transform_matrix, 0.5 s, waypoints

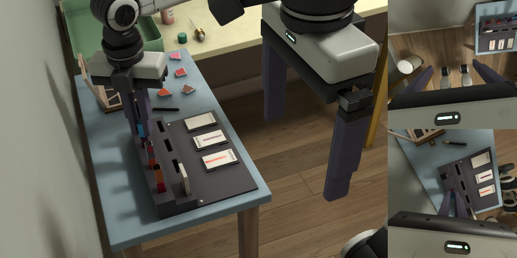R 574 -374 95, 0 0 -100, -85 53 0, 13. L 440 -18 311, 0 0 -100, 0 -100 0, 128. Base. Camera 652 300 691, -19 -71 -68, -94 34 -9
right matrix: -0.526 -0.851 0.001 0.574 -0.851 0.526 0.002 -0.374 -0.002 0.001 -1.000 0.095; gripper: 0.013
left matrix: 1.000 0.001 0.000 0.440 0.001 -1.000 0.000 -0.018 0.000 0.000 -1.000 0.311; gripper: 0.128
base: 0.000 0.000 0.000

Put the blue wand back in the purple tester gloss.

right matrix: -0.999 -0.032 0.003 0.574 -0.032 0.999 -0.002 -0.374 -0.003 -0.002 -1.000 0.093; gripper: 0.009
